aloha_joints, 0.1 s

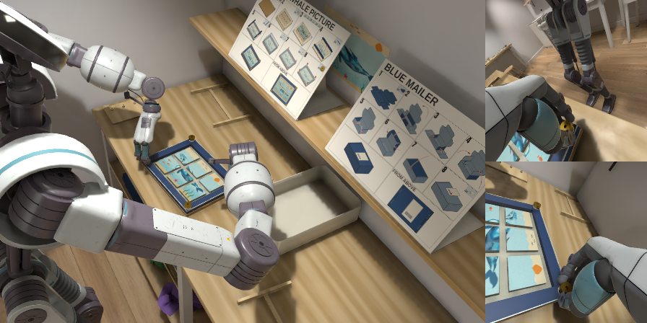R joints 69 24 -82 90 54 -48 12, 663 112 54, -1 -1 -100, 56 83 -1, 13, tips 20 41 152, 34 74 154, 9 75 154. L joints 58 72 -76 103 110 -72 -106, 428 376 54, 0 -1 -100, 57 82 -1, 14, tips 21 -40 153, 34 -74 155, 9 -76 154. Torso joints 548. Base. Camera -26 -972 1342, 40 61 -68, 86 -51 5
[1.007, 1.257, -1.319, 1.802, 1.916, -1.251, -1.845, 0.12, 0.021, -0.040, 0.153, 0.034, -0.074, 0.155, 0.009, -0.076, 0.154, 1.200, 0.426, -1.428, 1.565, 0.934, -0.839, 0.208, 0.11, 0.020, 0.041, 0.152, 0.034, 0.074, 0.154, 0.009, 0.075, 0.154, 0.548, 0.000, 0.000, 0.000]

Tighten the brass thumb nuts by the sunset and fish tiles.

[1.072, 1.181, -1.363, 1.783, 1.824, -1.457, -2.043, 0.00, 0.022, -0.049, 0.151, 0.033, -0.069, 0.153, 0.009, -0.073, 0.153, 1.120, 0.406, -1.363, 1.636, 0.601, -1.002, 0.652, 0.00, 0.024, 0.058, 0.147, 0.032, 0.065, 0.151, 0.008, 0.066, 0.150, 0.548, 0.000, 0.000, 0.000]
